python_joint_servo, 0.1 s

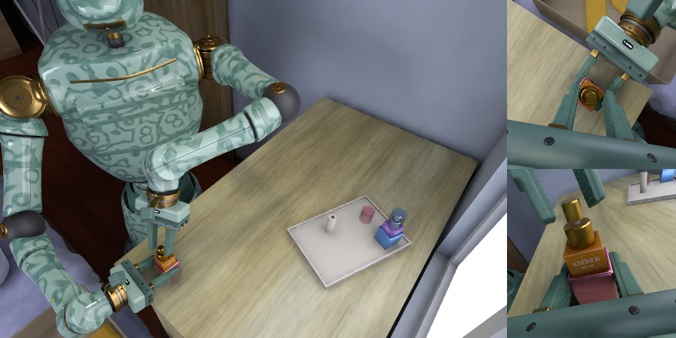R joints 48 23 -38 71 -96 102 -121, 496 -54 799, -31 93 -21, 95 31 0, 46. L joints 108 14 -100 106 -129 74 30, 496 -56 879, 29 -30 -91, -73 -69 0, 31. Torso joints 221. Base. Camera 951 -36 1542, -63 30 -71, 43 90 0
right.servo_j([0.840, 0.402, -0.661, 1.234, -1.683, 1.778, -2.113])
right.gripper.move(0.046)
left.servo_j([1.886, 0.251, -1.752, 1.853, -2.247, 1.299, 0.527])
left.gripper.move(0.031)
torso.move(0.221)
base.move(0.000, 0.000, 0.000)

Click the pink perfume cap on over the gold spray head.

right.servo_j([0.840, 0.400, -0.662, 1.229, -1.684, 1.779, -2.114])
right.gripper.move(0.038)
left.servo_j([1.922, 0.284, -1.732, 1.881, -2.225, 1.333, 0.533])
left.gripper.move(0.058)
